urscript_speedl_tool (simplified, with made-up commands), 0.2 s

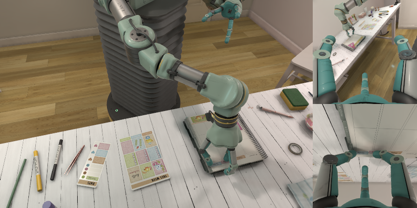R 202 588 292, 9 94 -33, 96 -16 -21, 46, tips 0 -32 147, 26 16 146, -27 16 147. L 284 431 840, -46 29 -84, -89 -12 44, 142, tips 0 82 147, 71 -41 147, -71 -41 147. Camera 632, 1 74 67, 100 -1 0

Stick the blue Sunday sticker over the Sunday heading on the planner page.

right: speedl(in_tool([-0.002, 0.002, -0.003, 0.00, 0.00, 0.00]), a=5)
right: rq_move(172)
right: set_thumb([0.000, 0.000, 0.000])
right: set_index([0.000, 0.000, 0.000])
right: set_middle([0.000, 0.000, 0.000])
left: speedl(in_tool([0.000, 0.000, 0.000, 0.00, 0.00, 0.00]), a=5)
left: rq_move(0)
left: set_thumb([0.000, 0.000, 0.000])
left: set_index([0.000, 0.000, 0.000])
left: set_middle([0.000, 0.000, 0.000])
